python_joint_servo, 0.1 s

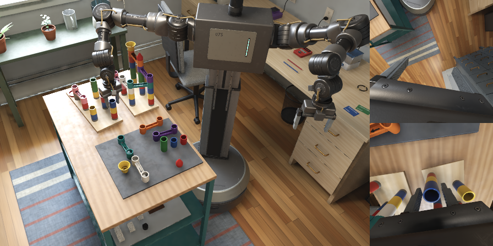R joints 79 102 -108 117 -63 -10 -122, 209 -590 135, 1 0 -100, 69 -72 1, 48. L joints 130 32 -129 91 -74 32 142, 539 329 420, 1 0 -100, 0 100 0, 110. Torso joints 859. Base. Camera 1524 -93 1368, -70 -6 -71, -11 99 3
right.servo_j([1.375, 1.778, -1.886, 2.037, -1.094, -0.181, -2.125])
right.gripper.move(0.048)
left.servo_j([2.261, 0.564, -2.250, 1.594, -1.299, 0.563, 2.475])
left.gripper.move(0.110)
torso.move(0.859)
base.move(0.000, 0.000, 0.000)

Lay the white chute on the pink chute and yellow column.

right.servo_j([1.380, 1.791, -1.830, 2.063, -1.161, -0.169, -2.100])
left.servo_j([2.261, 0.565, -2.250, 1.595, -1.298, 0.562, 2.475])
